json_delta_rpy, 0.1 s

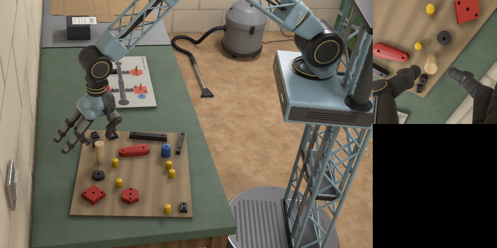R 780 297 1000, 0 0 -100, 82 57 0, 52, tips 0 -39 176, 30 123 158, 0 37 178, -30 125 157. Base. Camera 540 1535 2031, -3 -79 -61, -100 -3 9

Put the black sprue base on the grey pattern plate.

{"arm": {"position": {"x": -1.4, "y": 17.8, "z": -15.8}}}
